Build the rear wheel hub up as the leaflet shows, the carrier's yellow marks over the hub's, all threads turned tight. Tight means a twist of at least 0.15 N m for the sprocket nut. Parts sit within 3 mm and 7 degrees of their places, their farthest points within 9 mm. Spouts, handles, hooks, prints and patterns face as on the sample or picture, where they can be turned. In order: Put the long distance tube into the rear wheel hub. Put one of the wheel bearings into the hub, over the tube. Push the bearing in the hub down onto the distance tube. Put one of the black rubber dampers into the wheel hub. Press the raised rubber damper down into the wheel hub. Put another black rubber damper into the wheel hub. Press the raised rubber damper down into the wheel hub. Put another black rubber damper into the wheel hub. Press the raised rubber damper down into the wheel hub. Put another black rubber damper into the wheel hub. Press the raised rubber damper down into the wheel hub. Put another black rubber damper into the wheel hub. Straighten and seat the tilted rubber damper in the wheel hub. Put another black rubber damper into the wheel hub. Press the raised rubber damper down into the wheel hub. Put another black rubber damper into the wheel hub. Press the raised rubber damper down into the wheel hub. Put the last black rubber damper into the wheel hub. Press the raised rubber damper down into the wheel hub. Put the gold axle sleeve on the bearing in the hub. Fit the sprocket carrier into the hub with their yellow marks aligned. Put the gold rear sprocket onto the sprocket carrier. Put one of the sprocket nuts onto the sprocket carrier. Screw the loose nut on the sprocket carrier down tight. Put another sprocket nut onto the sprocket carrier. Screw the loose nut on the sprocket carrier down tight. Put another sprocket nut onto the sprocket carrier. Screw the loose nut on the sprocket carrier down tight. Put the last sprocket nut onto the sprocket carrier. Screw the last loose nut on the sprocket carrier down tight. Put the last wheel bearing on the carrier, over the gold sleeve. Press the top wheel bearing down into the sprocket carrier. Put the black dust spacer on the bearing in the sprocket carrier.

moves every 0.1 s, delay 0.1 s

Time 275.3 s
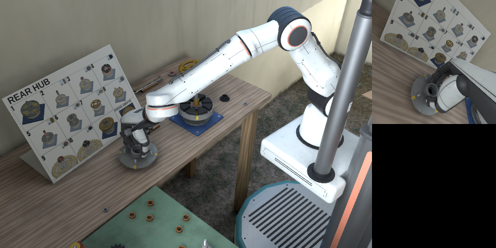C540 R455731491501600500437500577040t522535676i534596678m508596677r486557586l470558577e570626501

R501488501
R502476502500499500500r500501496l500501497
R506463506
R512456512500498500500
R519456520r499502498l500500499
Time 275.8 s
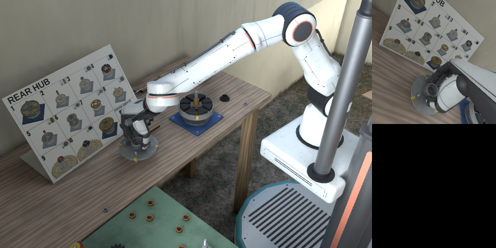C540 R457718494501600500435500576040t522535676i534597678m508596677r486558581l469559573e576621504

R526462525499498500500
R530469530
R532473533500498500500
R534478535500498499500
R535482535
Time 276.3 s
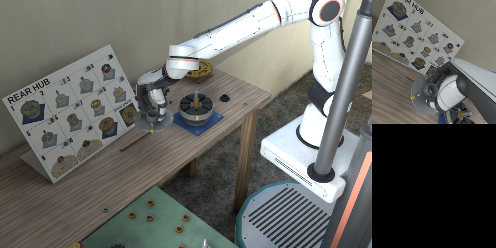C540 R473703511500600499432501574040t522535676i534597678m508596677r486560580l469559573e597611513

R535484536500499499500
R535486536500498499500
R536486536501498499500
R535486535501498499500
R534487534
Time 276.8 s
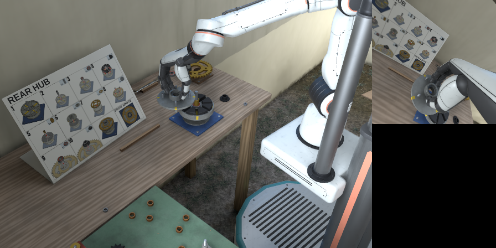C540 R492696530501600498430502571040t522535676i534597678m508596677r486560580l469559573e620608518

R532489533500499500500
R528494528i497483495r500502499
R523498523501499499500
R515504516
R509508510
